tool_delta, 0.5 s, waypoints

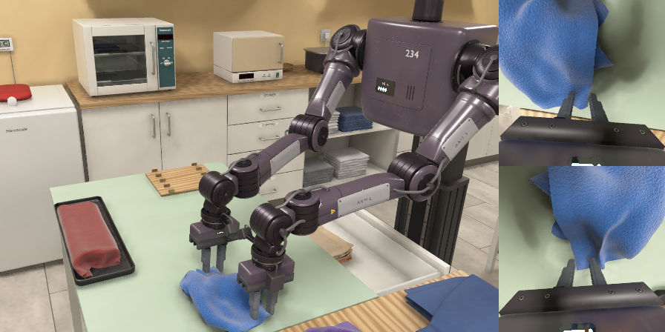R -74 667 990, -5 100 -2, -83 -5 -55, 27. L 42 667 831, -5 100 -2, 87 6 49, 29. Base. Camera 1482, 1 38 93, 100 -2 0

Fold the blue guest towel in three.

R500499502501500500491 L500502502500500500494
